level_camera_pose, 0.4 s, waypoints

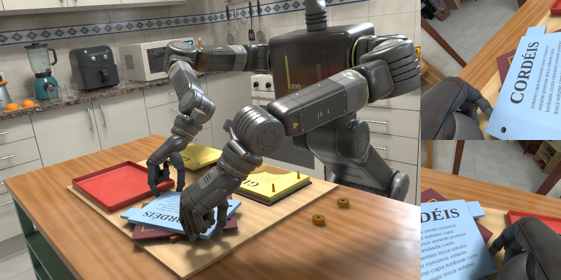R -143 359 805, 5 97 -26, -97 -2 -24, 19, tips 14 23 124, 15 71 125, 7 44 66, -10 41 59, -21 40 54. L -53 359 609, -4 99 13, 97 1 24, 21, tips 15 -22 125, 15 -70 126, 6 -44 66, -10 -41 59, -22 -41 54. Base. Camera 395, -3 29 96, 99 12 0
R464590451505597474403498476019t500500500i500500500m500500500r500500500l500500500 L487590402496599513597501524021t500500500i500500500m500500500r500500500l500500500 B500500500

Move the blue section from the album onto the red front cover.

R464590451505597474403498476021t500499500i500501500r500500501 L487590403495599513597501524023t500502500i500499500l500500501
